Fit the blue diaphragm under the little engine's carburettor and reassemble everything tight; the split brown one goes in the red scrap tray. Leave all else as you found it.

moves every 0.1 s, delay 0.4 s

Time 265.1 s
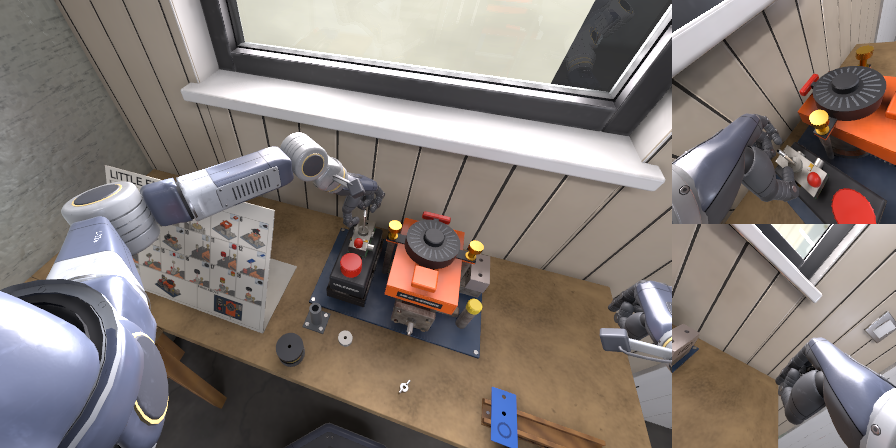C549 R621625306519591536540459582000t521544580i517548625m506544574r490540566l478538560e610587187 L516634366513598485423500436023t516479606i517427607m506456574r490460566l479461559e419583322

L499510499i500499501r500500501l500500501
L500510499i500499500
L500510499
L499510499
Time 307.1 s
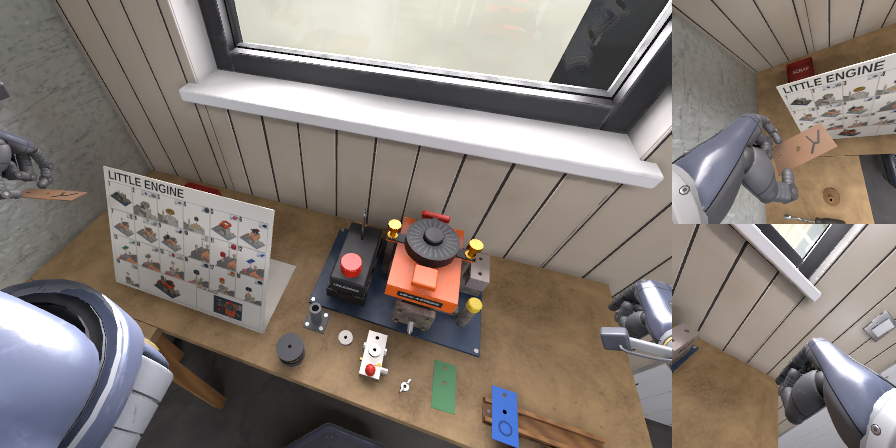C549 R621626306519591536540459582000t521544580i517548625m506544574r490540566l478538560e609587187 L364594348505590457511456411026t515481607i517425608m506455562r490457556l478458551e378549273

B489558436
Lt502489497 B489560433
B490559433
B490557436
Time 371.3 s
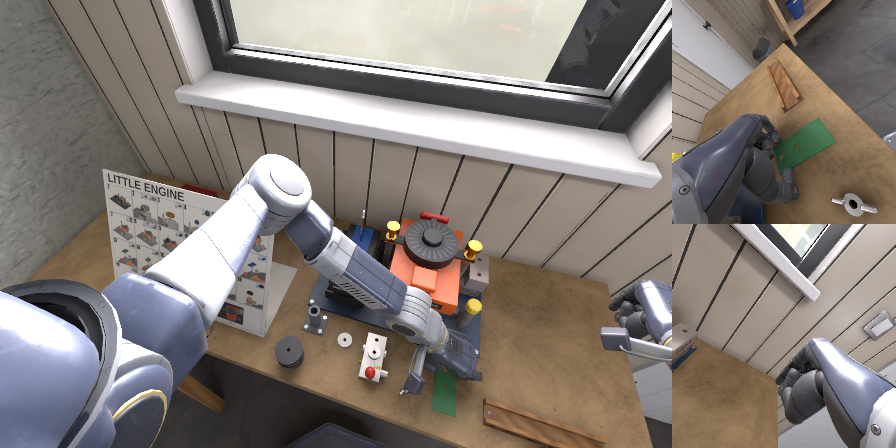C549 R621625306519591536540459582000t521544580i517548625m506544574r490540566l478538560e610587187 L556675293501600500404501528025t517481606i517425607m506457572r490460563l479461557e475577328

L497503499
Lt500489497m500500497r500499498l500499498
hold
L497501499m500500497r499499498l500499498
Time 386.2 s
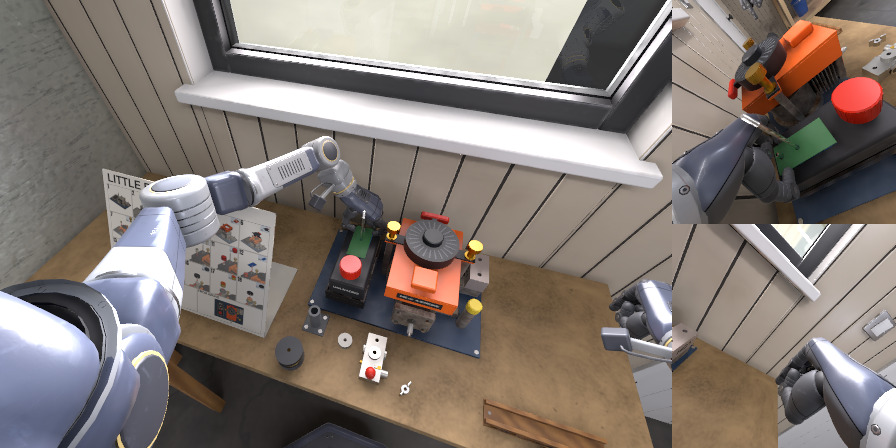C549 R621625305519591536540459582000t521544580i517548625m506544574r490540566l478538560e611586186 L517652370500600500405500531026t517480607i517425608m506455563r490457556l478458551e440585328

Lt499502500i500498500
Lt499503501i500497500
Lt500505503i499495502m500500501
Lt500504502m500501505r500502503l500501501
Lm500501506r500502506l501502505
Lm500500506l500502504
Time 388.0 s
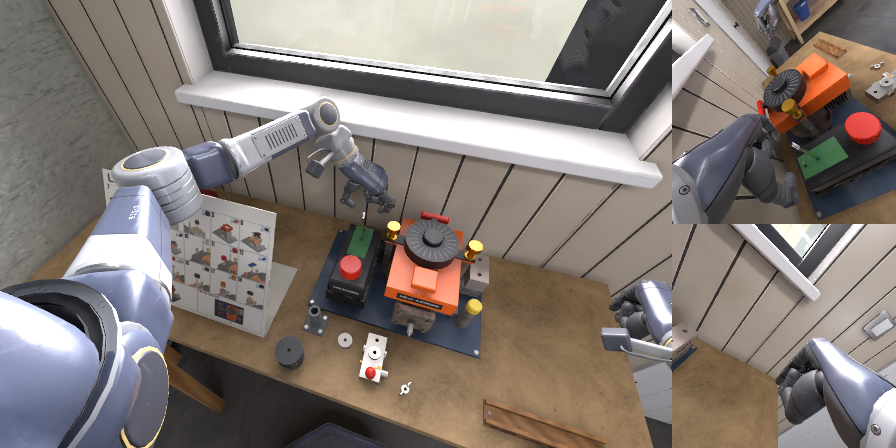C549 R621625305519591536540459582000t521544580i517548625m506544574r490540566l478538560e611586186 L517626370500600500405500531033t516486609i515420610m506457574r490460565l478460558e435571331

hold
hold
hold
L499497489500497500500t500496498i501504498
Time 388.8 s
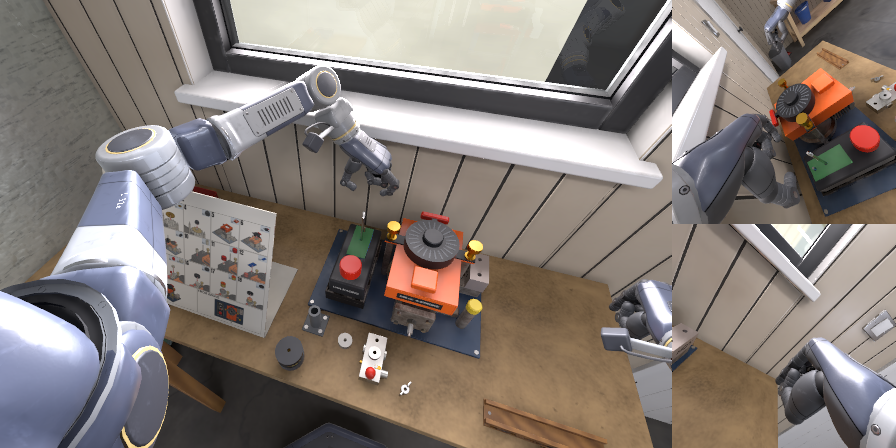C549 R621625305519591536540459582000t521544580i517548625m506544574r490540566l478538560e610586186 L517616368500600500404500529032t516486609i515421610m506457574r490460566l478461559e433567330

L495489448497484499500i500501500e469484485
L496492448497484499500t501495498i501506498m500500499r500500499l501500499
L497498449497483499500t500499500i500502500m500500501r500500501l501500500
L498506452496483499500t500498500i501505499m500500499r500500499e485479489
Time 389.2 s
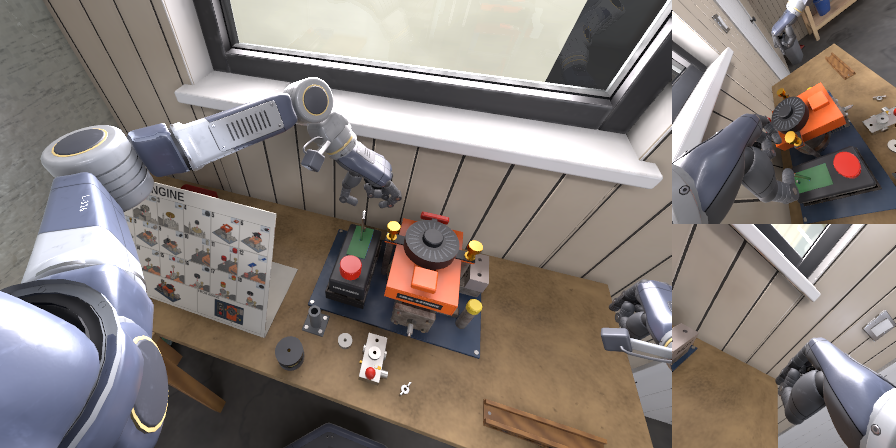C549 R621625305519591536540459582000t521544580i517548625m506544574r490540566l478538560e611587186 L515612351501600498401501510024t516480607i516426607m506457574r490460566l478461559e418563325

L499514456496482500500t501490497i502511496m500500497r500500497l500499498e493477494
L500523461497482500500t500500501i500499501m500500501r500500501l500500501e502486500
L502530464497482499500t500503501m500500502r500500501l500500501e509504506
L504537469497483499500e510531510
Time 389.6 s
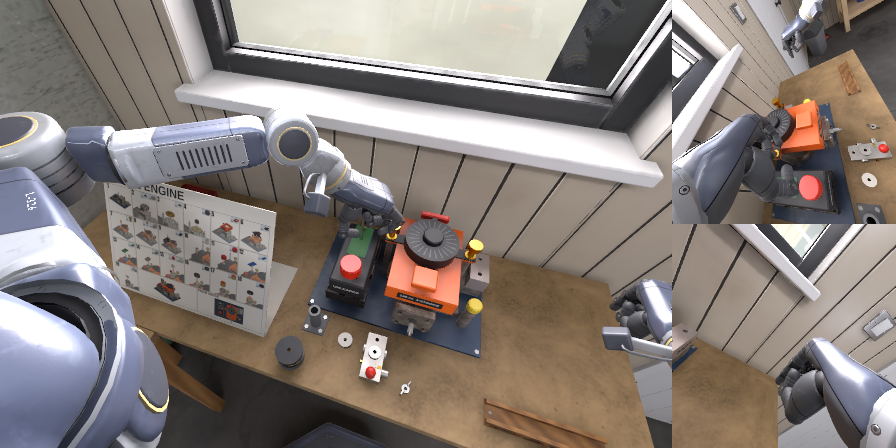C549 R621625306519591536540459582000t521544580i517548625m506544574r490540566l478538560e611586187 L513611329503600494401503485018t517477606i517430607m506457574r490460566l479461559e409554320

Re501501501 L505543475497483499500e511555508
L505547480498484499500e512566502
L505547482498485499500e512566494
L505547483498485499500e512563487
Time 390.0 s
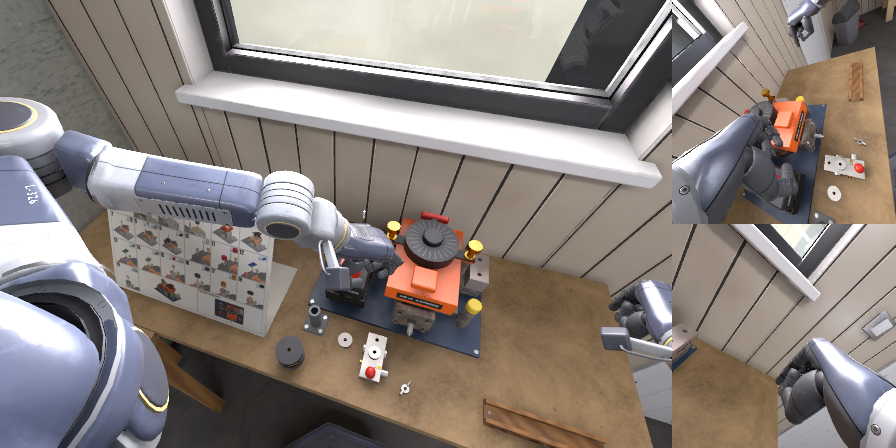C549 R621625306519591536540459582000t521544580i517548625m506544574r490540566l478538560e611587187 L514621315505599491407502463017t517476606i517431607m506457574r490460566l479461560e410552320

L505543485499486500500
L504533488500490500500
L503522492500494500500
L501511496500496500500
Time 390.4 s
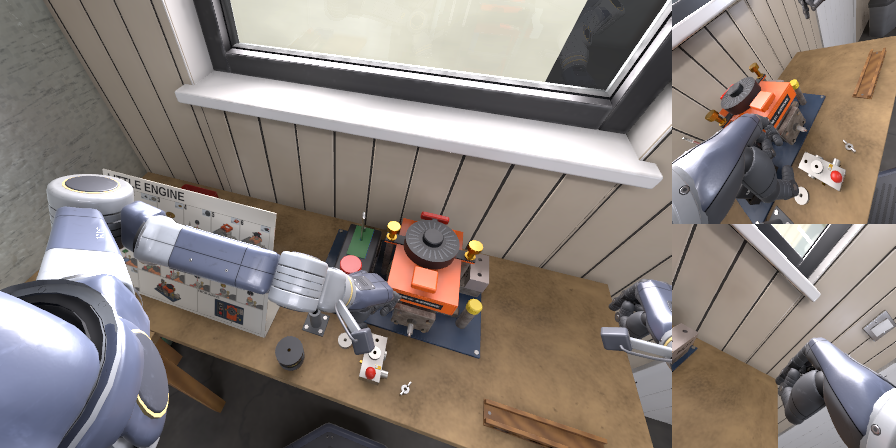C549 R621625306519591536540459582000t521544580i517548625m506544574r490540566l478538560e611587187 L517645305510599488420500440019t517477607i517430608m506457575r490460566l479461560e416585319

hold
hold
hold
hold
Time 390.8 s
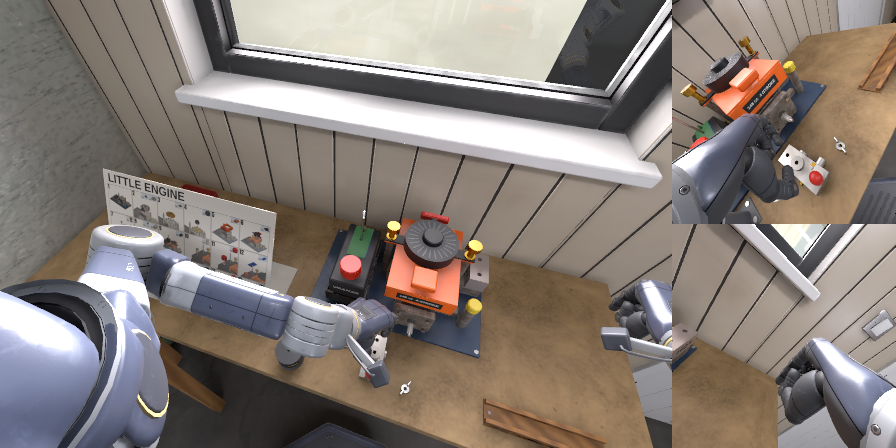C549 R621625306519591536540459582000t521544580i517548625m506544574r490540566l478538560e611587187 L518655301511599489428500431019t517477607i517430608m506457575r490460566l479461560e418598314

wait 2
L499510500500501500500
L500520500
L500525500500501500500
L500525500
L499520500
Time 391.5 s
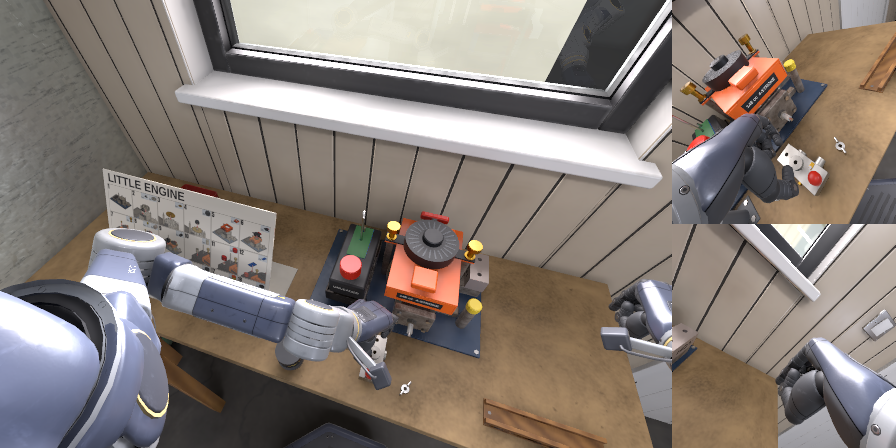C549 R621625306519591536540459582000t521544580i517548625m506544574r490540566l478538560e611587187 L518656301511599489428500431019t517477607i517430608m506457575r490460566l479461560e418598313

L499513499
L499506499
L499502499
hold
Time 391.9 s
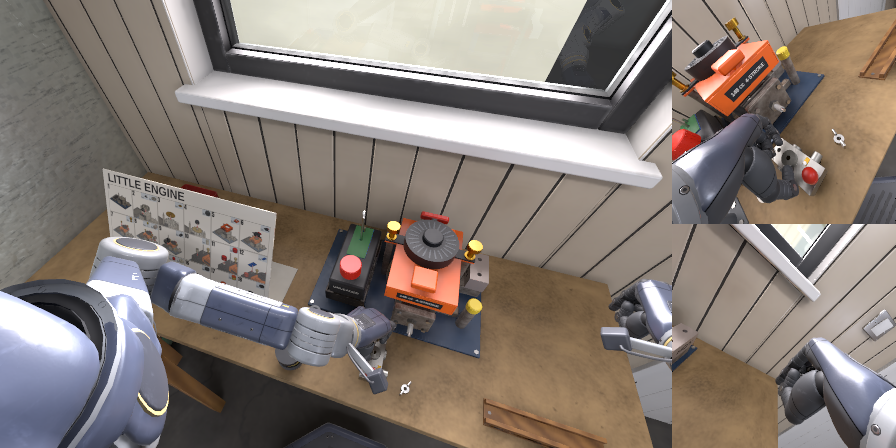C549 R621625306519591536540459582000t521544580i517548625m506544574r490540566l478538560e611587187 L519667302510599488427499432019t517477607i517430608m506457575r490460566l479461560e419602311

hold
Li500499500
Lt500496500i500504500
Lt501489500i501510500
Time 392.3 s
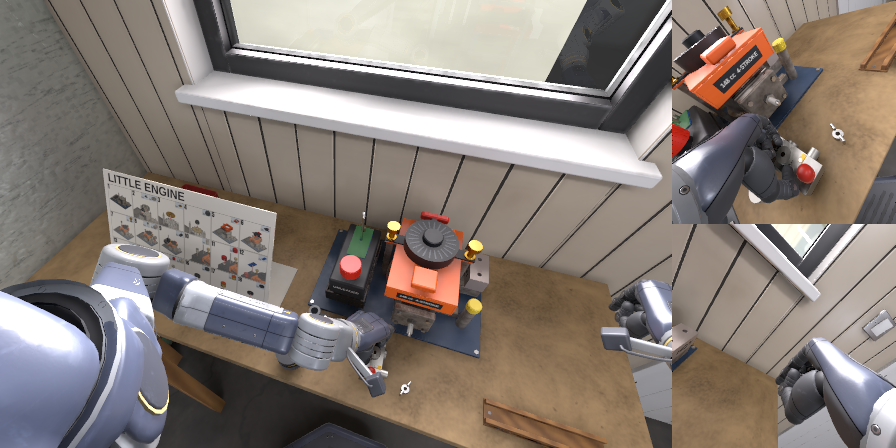C549 R621625306519591536540459582000t521544580i517548625m506544574r490540566l478538560e611587187 L519669302510599488427500432020t517477606i517429608m506457575r490460566l479461560e419603310

Lt500497499i500503499m500500499l500500499
Lt501495498i501504498m500500497r500500497l500500497
Lt500497498i501503498l501500497
Lt500498499i500502499m500500497r500500497
Lt500498500i500503500m500500497r500500497l501499497
Lt500497499m500500497
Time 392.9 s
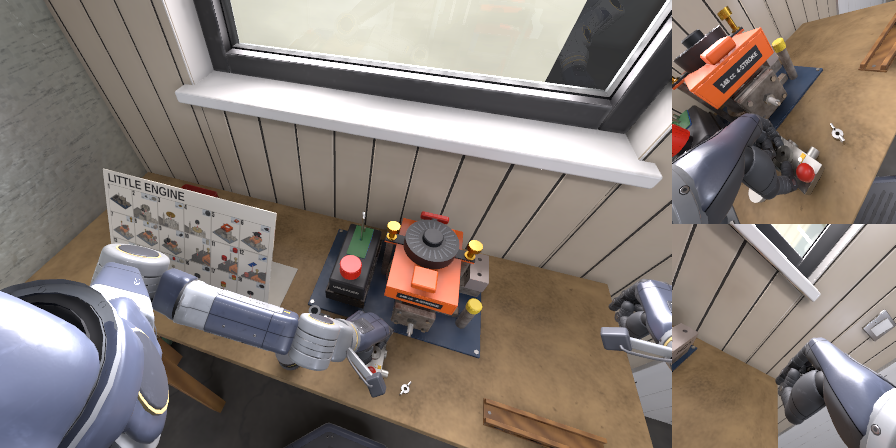C549 R621625306519591536540459582000t521544580i517548625m506544574r490540566l478538560e611587187 L518669302510599488427500432012t517472606i518434607m506457573r490460565l479461559e419603310

Li500504499m500500497r500500497
Lt501496499i501504499m500500497r500500497l500500498
Lm500500497l500500498
Lm500500497r500499498
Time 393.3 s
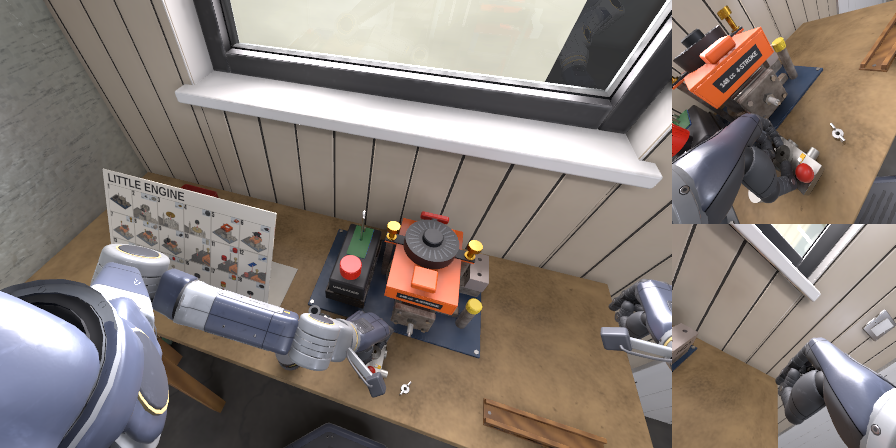C549 R621625306519591536540459582000t521544580i517548625m506544574r490540566l478538560e611587187 L519669302510599488427500432010t517471606i518435607m506456569r490460561l479460555e419603310

Lt500496499l500499499
hold
Lm500499499r499499499l500499499
hold
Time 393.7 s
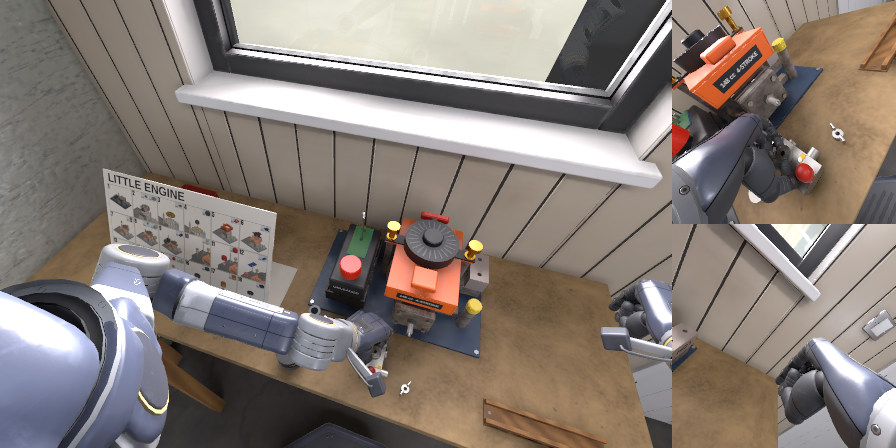C549 R621625306519591536540459582000t521544580i517548625m506544574r490540566l478538560e611587187 L519669302510599488427500432010t518471606i518435608m506456566r491460558l479460553e419603310

hold
hold
L499497500
L499494500
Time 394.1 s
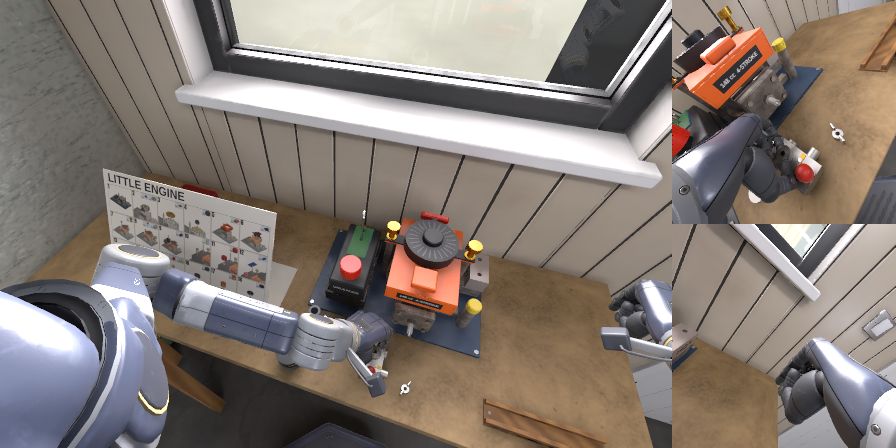C549 R621625306519591536540459582000t521544580i517548625m506544574r490540566l478538560e611587187 L519669302510599488427500432010t517471606i518435608m506456564r490458557l479459552e419603310

L500490499
L500488499500501499500
L499487499
L499488500t501495498i501505497m500500499r500499499
L499492499t501494498i501506497
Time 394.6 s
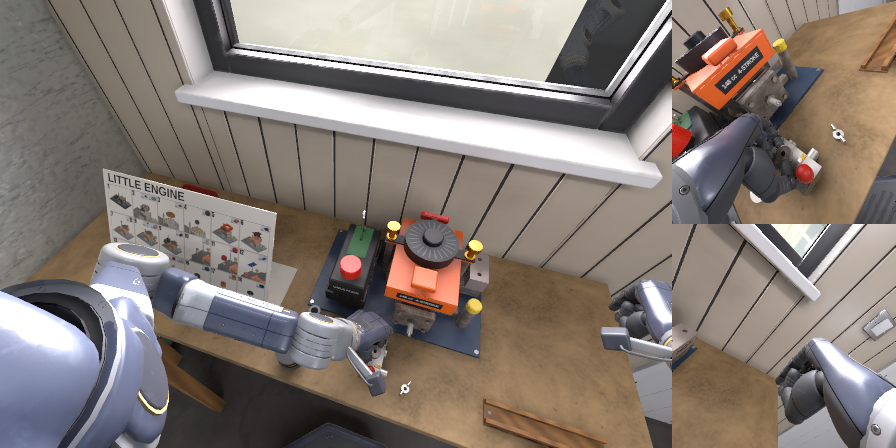C549 R621625306519591536540459582000t521544580i517548625m506544574r490540566l478538560e611587187 L518668302510599488427499432010t517471606i518435608m506455564r490458557l479459552e418603310

Li501507497
Lt501492497i501508497r500499499
Lt501491496i501509496l500499499
hold
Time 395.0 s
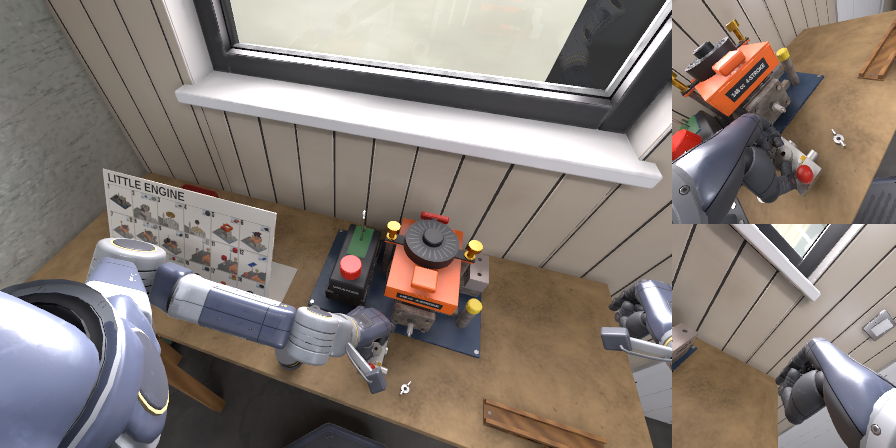C549 R621625306519591536540459582000t521544580i517548625m506544574r490540566l478538560e611587187 L519663302511599488426500432010t517471606i518436608m506455564r490458557l479459552e418601312

Lt501490496i501510496m500499499
hold
hold
L499488500
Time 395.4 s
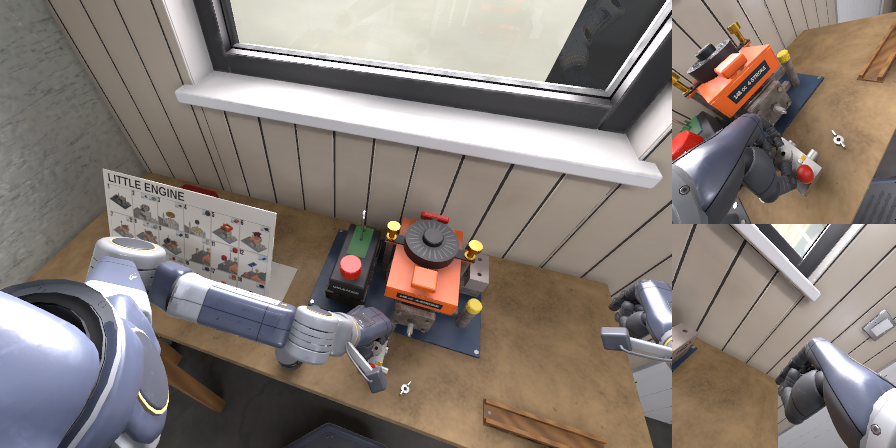C549 R621625306519591536540459582000t521544580i517548625m506544574r490540566l478538560e611587187 L518663302511599488426500432010t517471606i518436608m506456563r490457556l478458551e418601312

L498476502
L495466507499500499500e494478511
L492459512498500498500e488469512
L489453515497499498500e483462510
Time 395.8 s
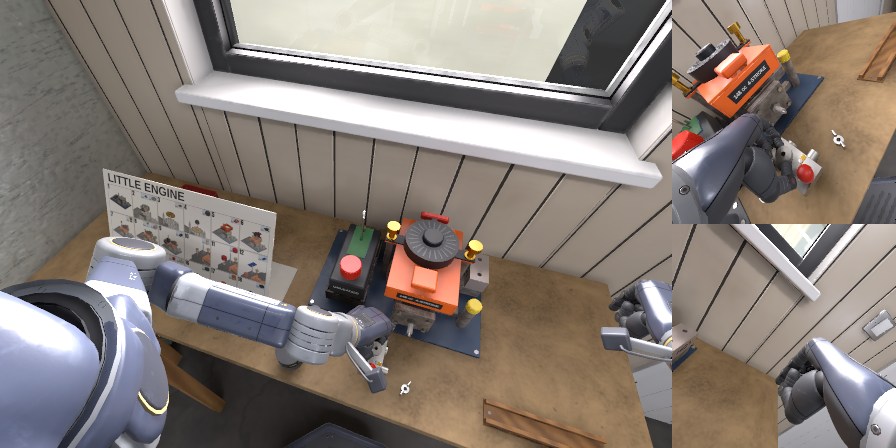C549 R621625306519591536540459582000t521544580i517548625m506544574r490540566l478538560e611587187 L518662302511599488426500432011t517471607i518436608m506455562r490457556l478458551e418600312

L488450517497499497500e481457507
L488451520497500497500
L489454524497500498500
L491459531498500498500
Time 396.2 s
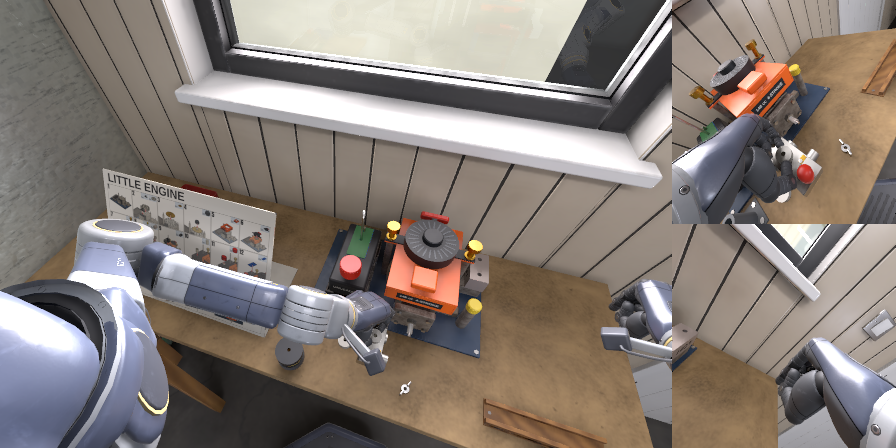C549 R621625306519591536540459582000t521544580i517548625m506544574r490540566l478538560e611586187 L516646306513598486427500432011t517471607i518436608m506455562r490457556l478458551e413588316

L493465539498500498500
L495473545e494470498
L497480549e500481502
L500486551e506493506
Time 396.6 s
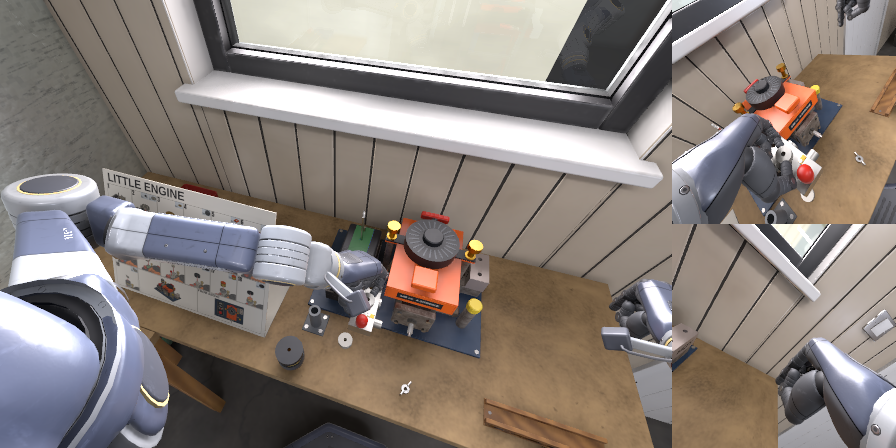C549 R621625306519591536540459582000t521544580i517548625m506544574r490540566l478538560e611586187 L512628314516597483427500432011t517471607i518436608m506455562r490457556l478458551e407572317

L502491552499500499500e511501509
L505497551e515507512
L507501549500500499500e520512514
L507503539500500499500e518510512
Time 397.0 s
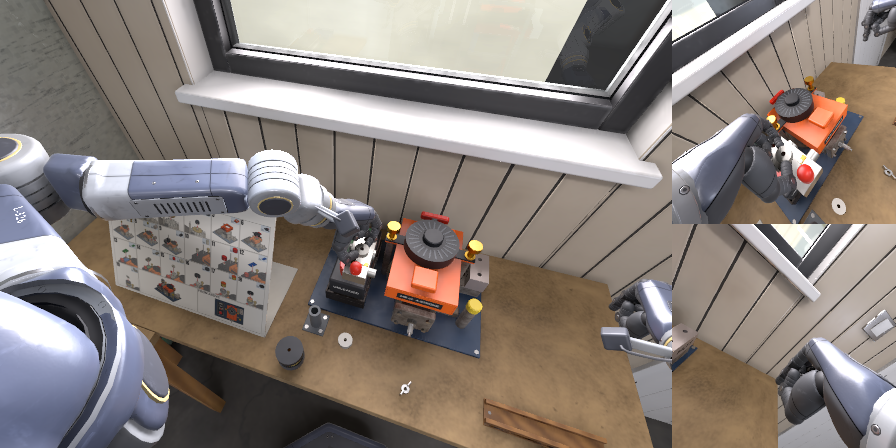C549 R621625306519591536540459582000t521544580i517548625m506544574r490540566l478538560e611587187 L511615336517597481427500432011t517471607i518436608m506455562r490457556l478458551e405559317

L505503527
L502505514
L500506504
L499504500
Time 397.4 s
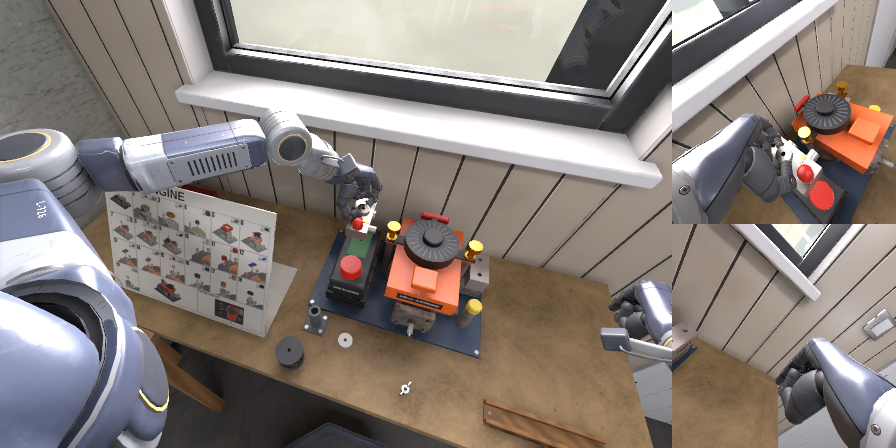C549 R621625306519591536540459582000t521544580i517548625m506544574r490540566l478538560e611587187 L514614358518596479427499432011t517471607i518436608m506455562r490457556l478458551e412563322

hold
hold
hold
hold
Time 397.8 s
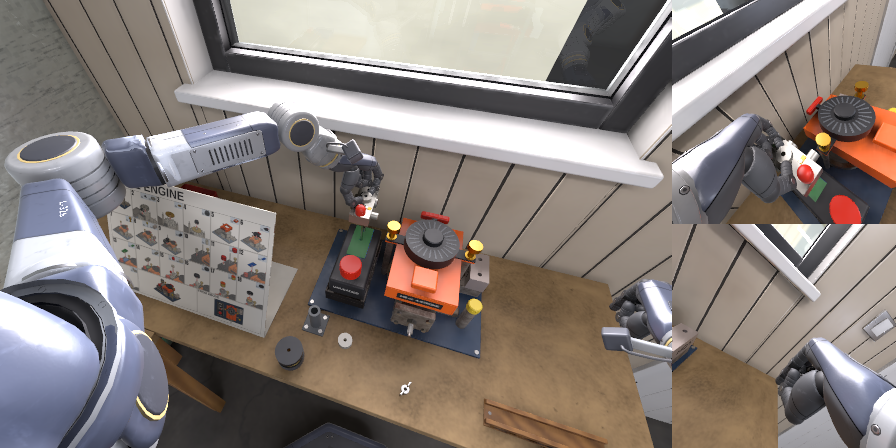C549 R621625305519591536540459582000t521544580i517548625m506544574r490540566l478538560e611586186 L515617364519596479427500432011t517471607i518436608m506455562r490457556l478458551e414565323

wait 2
L500500499500500499500
L500502499
L499504499500500499500
L499505499500500499500
L499504498
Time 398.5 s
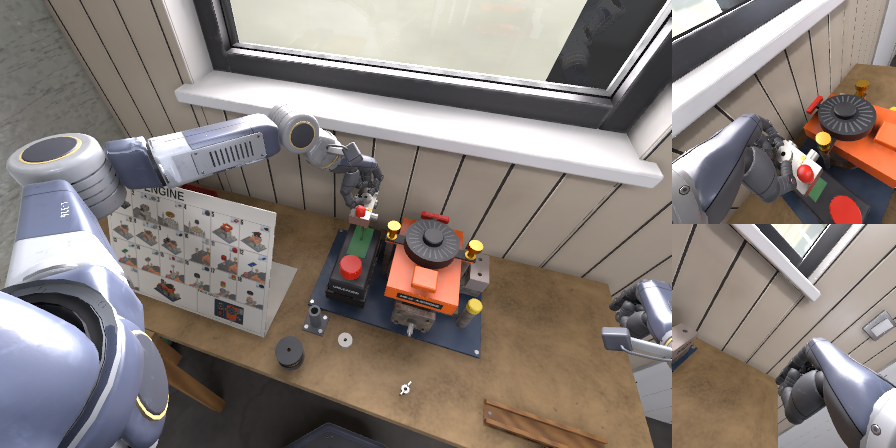C549 R621625305519591536540459582000t521544580i517548625m506544574r490540566l478538560e611586187 L515617364519596480427500432011t517471607i518436608m506455562r490457556l478458551e414565323

L499504499
L499504499
L499504499
L499503499
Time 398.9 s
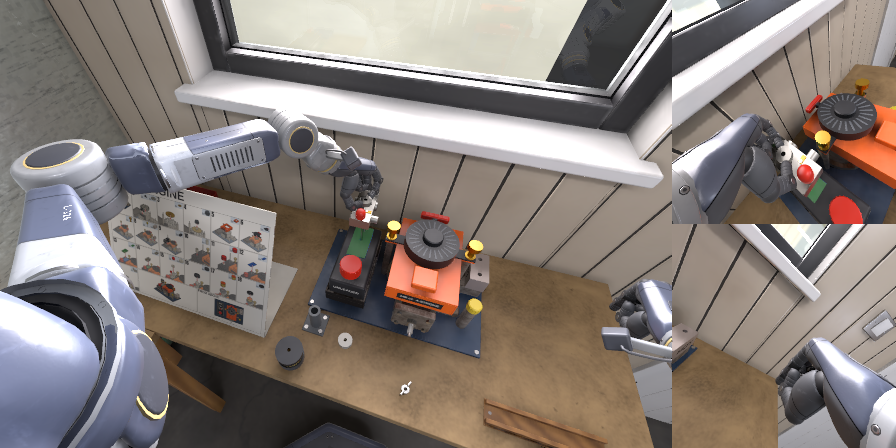C549 R621625305519591536540459582000t521544580i517548625m506544574r490540566l478538560e611586187 L515619364520596480427501432011t517471607i518436608m506455562r490457556l478458551e414567323

hold
hold
hold
L500503499
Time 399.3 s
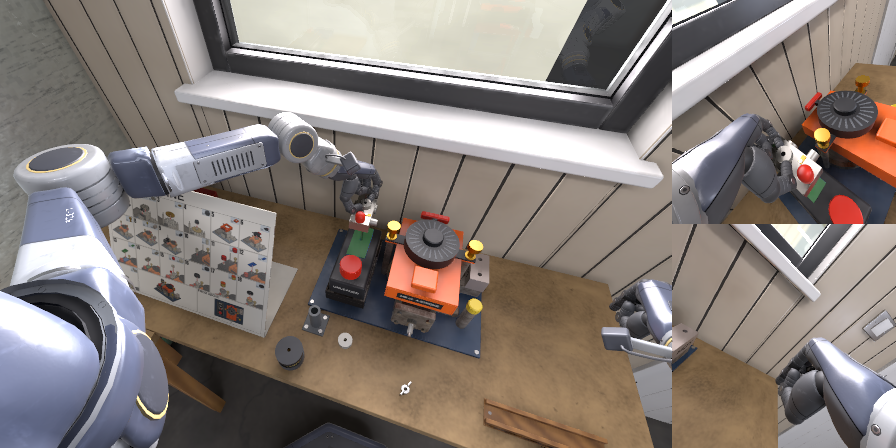C549 R621625305519591536540459582000t521544580i517548625m506544574r490540566l478538560e611586187 L515621364520596480427501432011t517471607i518436608m506455562r490457556l478458551e414568323

L500507499
L500510499e503504501
L499511499e501503500
L499517499e503509500
L499528499e503515499
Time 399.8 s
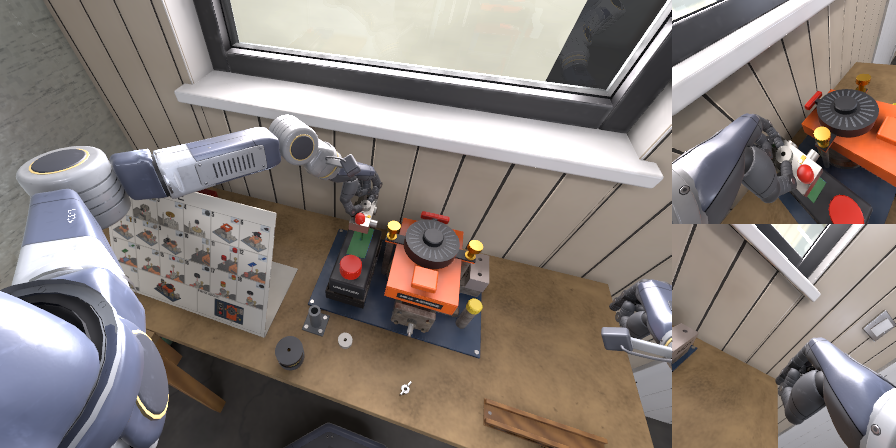C549 R621625306519591536540459582000t521544580i517548625m506544574r490540566l478538560e611586187 L515623364520596480427501432011t517471607i518436608m506455562r490457556l478458551e414569323

L499539499e505519499
L499549499e505522498
R502503506 L502503506499500500500e500500500
L502503507
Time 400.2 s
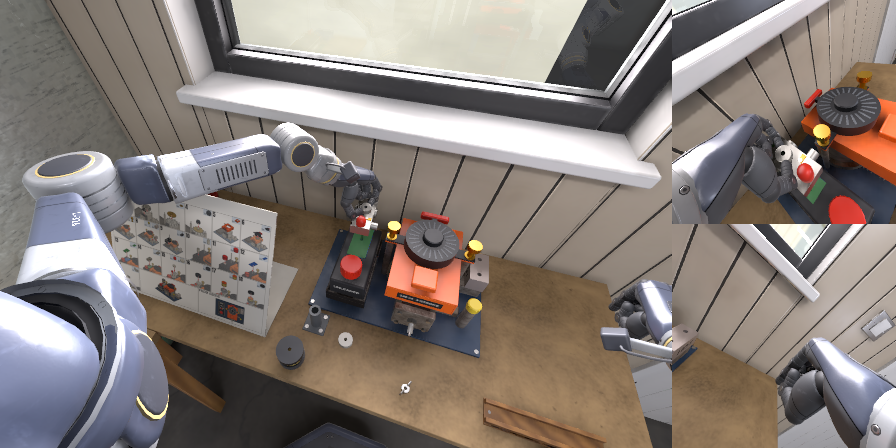C549 R621625306520591537540458582000t521544580i517548625m506544574r490540566l478538560e611587189 L516625366522596481427504432011t519471605i518435607m506455562r490457556l478458551e415572324

hold
hold
L498494495
Lt501489495i502509495
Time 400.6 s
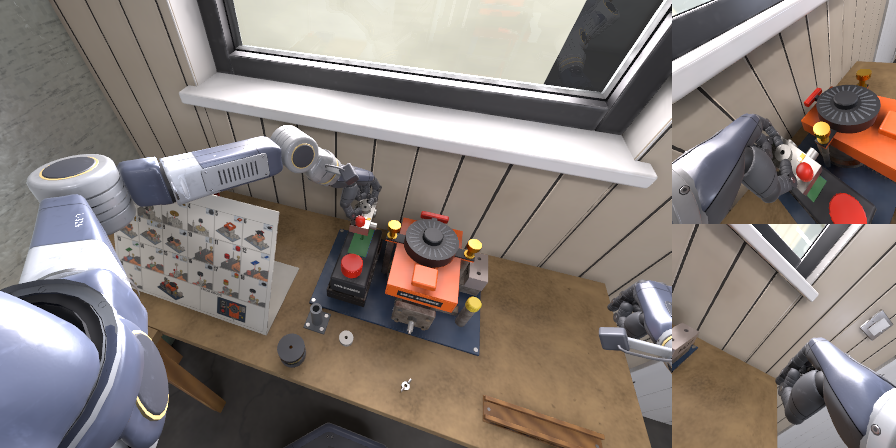C549 R621626306519591536540459582000t521544580i517548625m506544574r490540566l478538560e611587188 L516626366522596481427503432011t518471606i517436608m506455562r490457556l478458551e415572323

hold
hold
hold
hold
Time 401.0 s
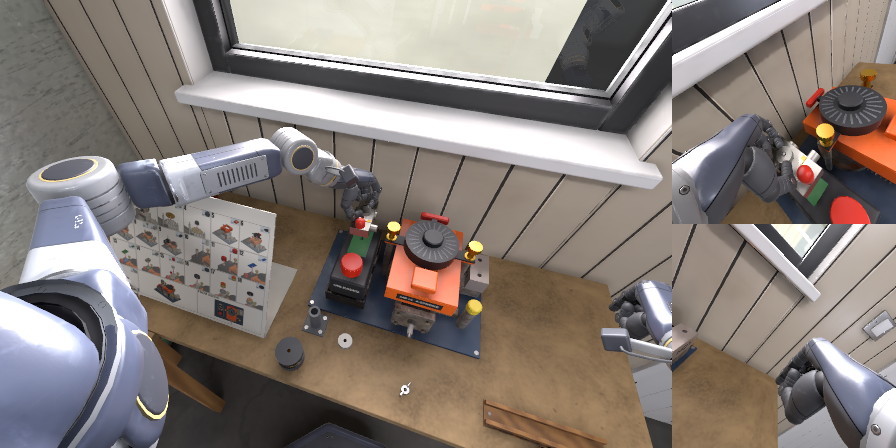C549 R621625306520591536540459582000t521544580i517548625m506544574r490540566l478538560e611587187 L516627365523595481427504432011t518471607i518436609m506455562r490457556l478458551e415572323

hold
L500499498
L499499497
L498499497500500501500
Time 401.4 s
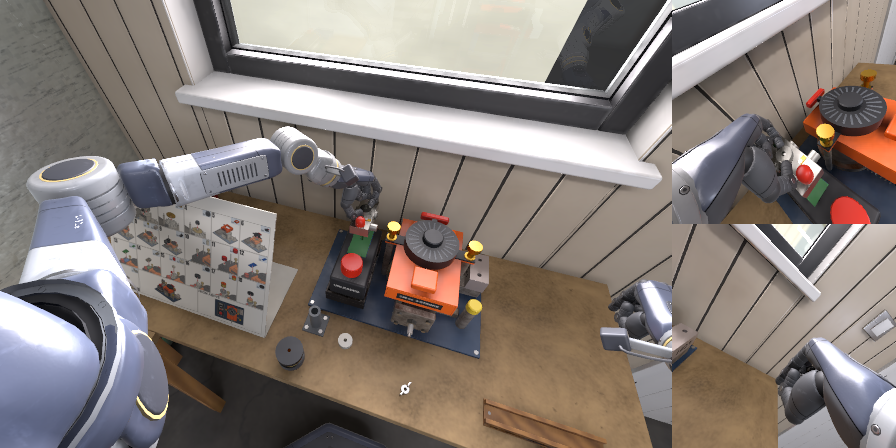C549 R621625306519591536540459582000t521544580i517548625m506544574r490540566l478538560e611587187 L516627365523595481427504431010t518471606i518436609m506455562r490457556l478458551e415572322

L498499497
L499498497
L498498496
L498499496500500501500
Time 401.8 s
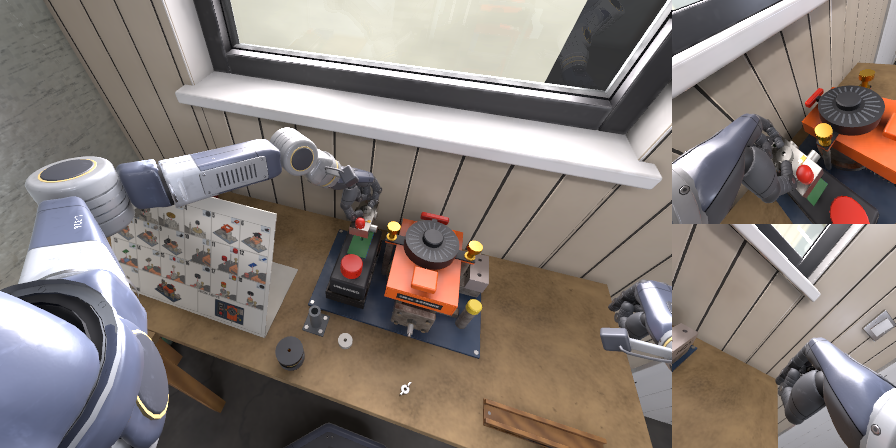C549 R621625306519591536540459582000t521544580i517548625m506544574r490540566l478538560e611587187 L515627365523595481427504432010t518471606i518436609m506455562r490457556l478458551e414572322

L498500496
hold
hold
hold
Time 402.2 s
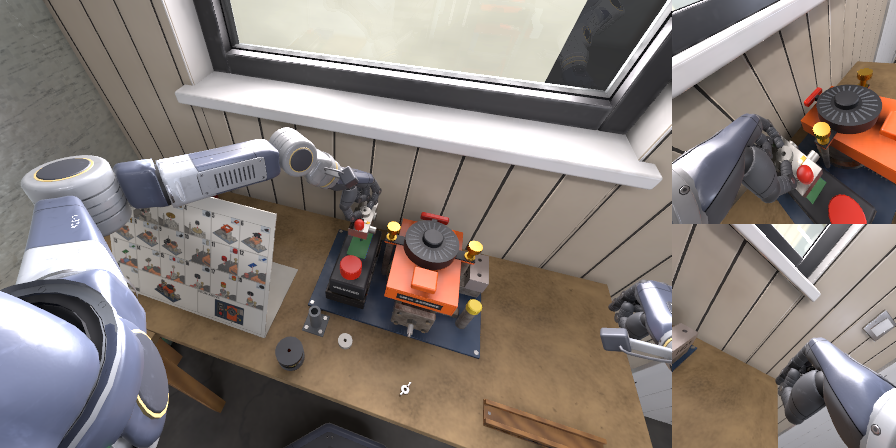C549 R621625306519591536540459582000t521544580i517548625m506544574r490540566l478538560e611587186 L515627364522596481427503431010t518470606i518436608m506455562r490457556l478458551e414571322

Lt502489495
hold
hold
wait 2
L500499499500499500500
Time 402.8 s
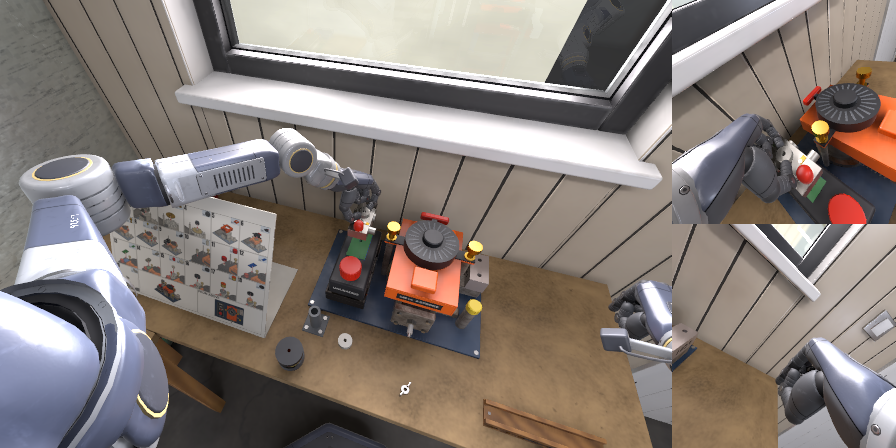C549 R621625305519591536540459582000t521544580i517548625m506544574r490540566l478538560e610587186 L515627363521596481427502431010t518470606i518436608m506455562r490457556l478458551e413571322

L500500499500498500500
L500501499500498500500
L499502499
L499503499
L499504499
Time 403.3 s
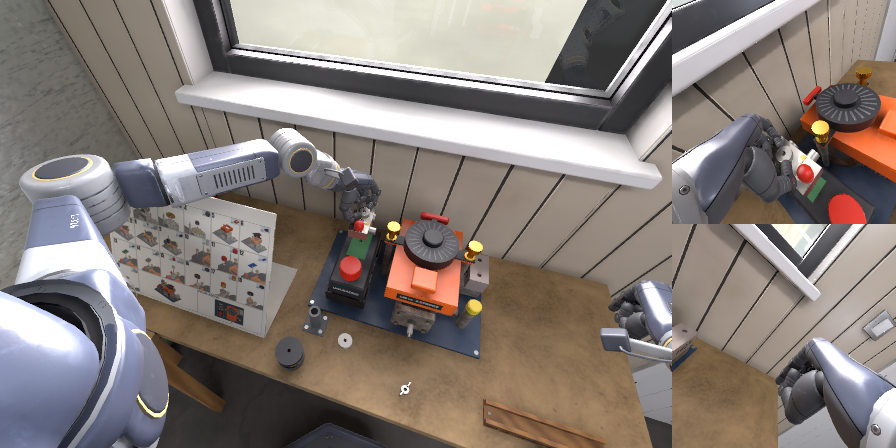C549 R621625305519591536540459582000t521544580i517548625m506544574r490540566l478538560e610587186 L515627363521596481428502431010t518470606i518436608m506455562r490457556l478458551e414571322

L500503499t502489495i501509496
L500502499
hold
hold
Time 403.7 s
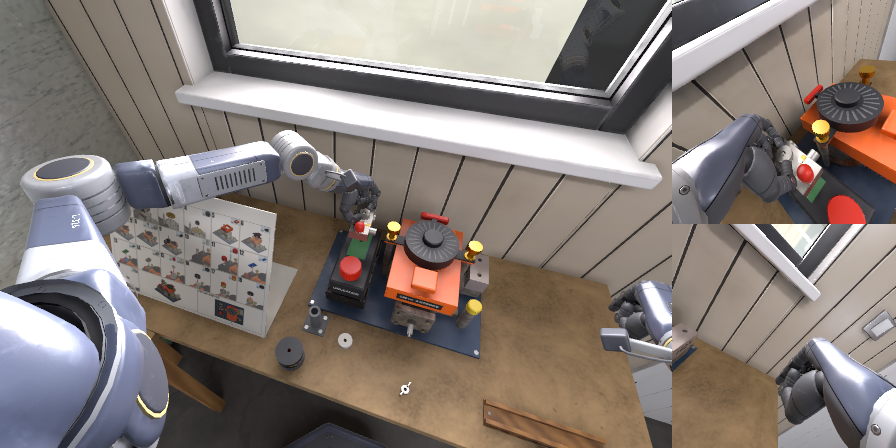C549 R621625305519591536540459582000t521544580i517548625m506544574r490540566l478538560e610587186 L515629363522596481429502430010t518470606i518436608m506455562r490457556l478458551e414572322

hold
hold
hold
L499499499500501499500
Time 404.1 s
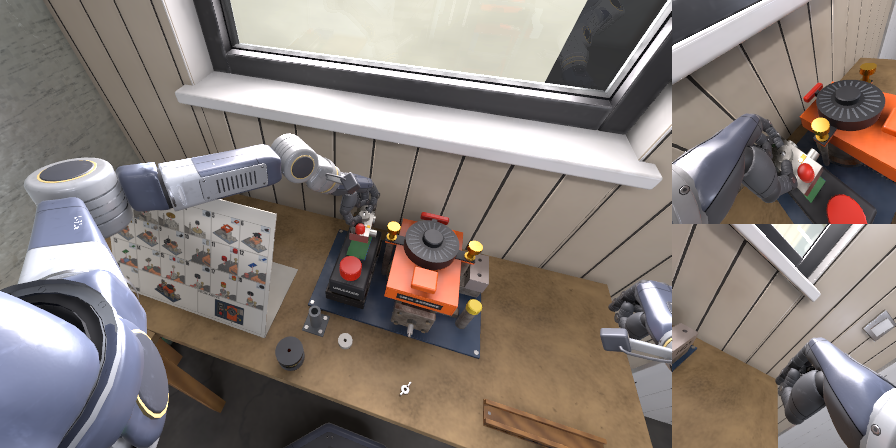C549 R621625306519591536540459582000t521544580i517548625m506544574r490540566l478538560e611587187 L515630363521596481429502430010t519470606i517436608m506455562r490457556l478458551e414573322

L499500499500504498500
L499501499499504498500
L499502499
L499503499500501500500
L500504499
L500504499e503499502
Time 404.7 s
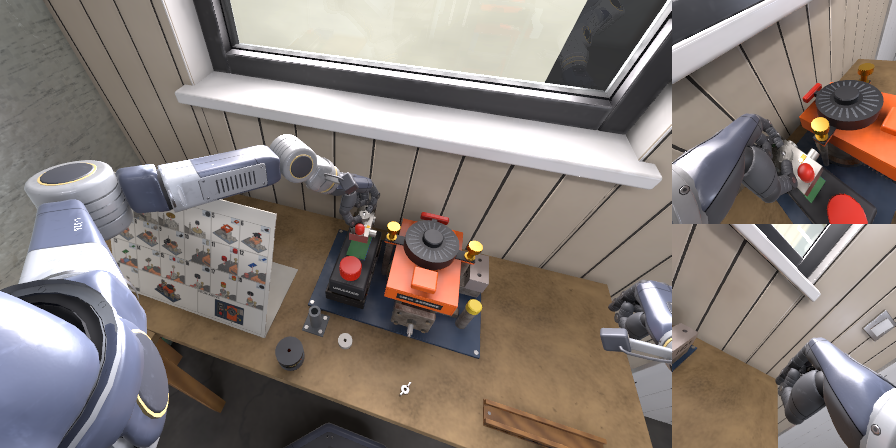C549 R621625306519591536540459582000t521544580i517548625m506544574r490540566l478538560e611587187 L515630363523595480426503432010t519470606i517436608m506455562r490457556l478458551e414575321

L499504499
L499503499
hold
hold
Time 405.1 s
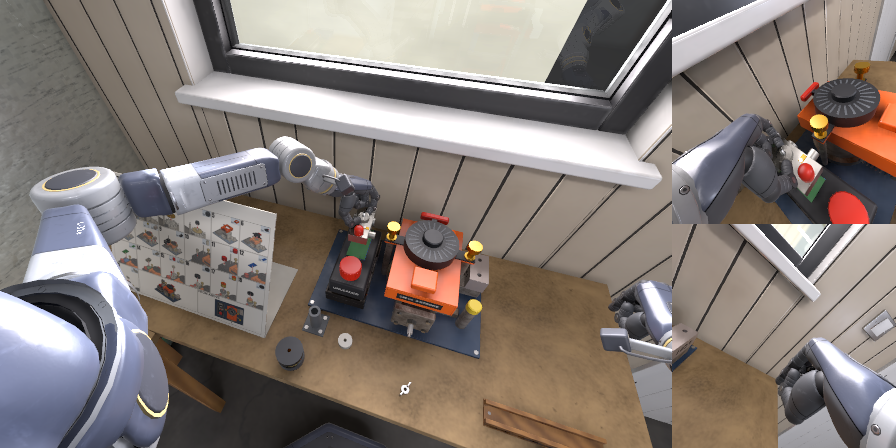C549 R621625306519591536540459582000t521544580i517548625m506544574r490540566l478538560e611587187 L515632363522595479426503433010t519470606i517436608m506455562r490457556l478458551e414575321

hold
hold
hold
hold
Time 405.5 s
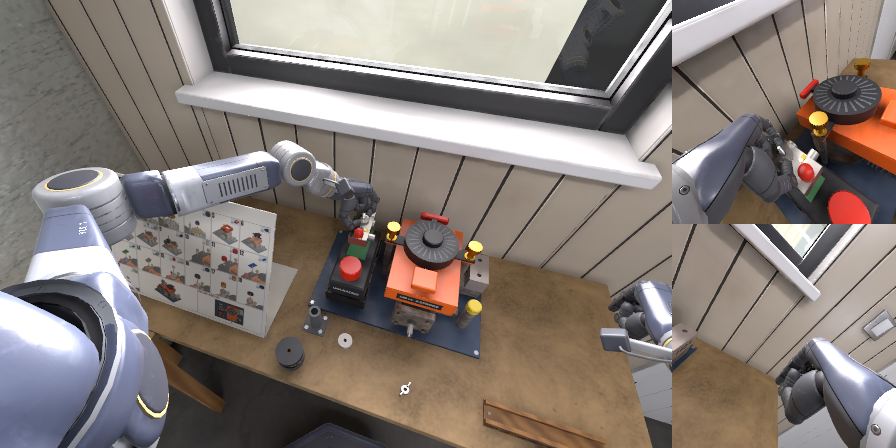C549 R621625305519591536540459582000t521544580i517548625m506544574r490540566l478538560e610587186 L515633363522595479426503433010t519470606i517436608m506455562r490457556l478458551e414576321

hold
L499505499
L499511499
L499514499
L499513499
L499511499
L499508499
L499504499
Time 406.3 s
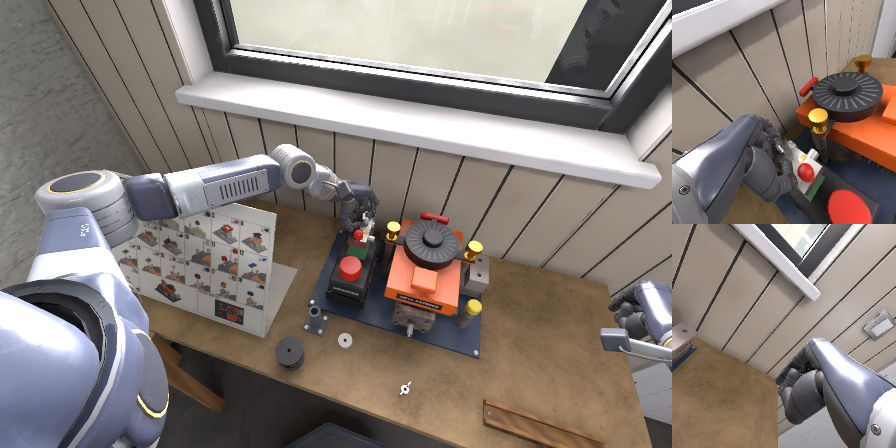C549 R621625306519591536540459582000t521544580i517548625m506544574r490540566l478538560e610587187 L515636363522595479426503433010t519470606i517435608m506455562r490457556l478458551e414579321

hold
hold
hold
hold
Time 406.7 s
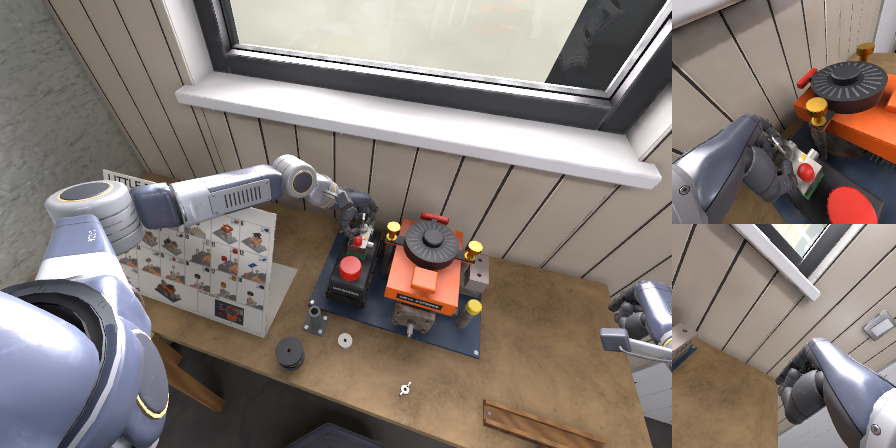C549 R621625305519591536540459582000t521544580i517548625m506544574r490540566l478538560e610587186 L514641363523595479426503433010t519470606i517435609m506455562r490457556l478458551e415581320

L499500499t501488494i501508497
L499501499
L499503499
L500504499
L500505499
L500504499
